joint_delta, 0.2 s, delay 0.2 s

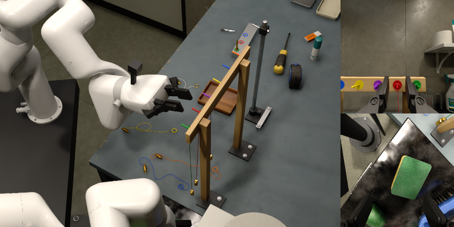R joints 31 -15 -22 132 -4 60 -83, 461 -267 970, 4 5 -100, 100 9 4, 89. L joints 34 16 5 127 4 -76 -4, 535 -31 1212, 76 -52 39, -57 -82 0, 31. Camera 535 -699 2092, -2 58 -81, 100 -6 -6

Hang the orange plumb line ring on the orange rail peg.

R500500500500500500501500 L499449504580505473503500
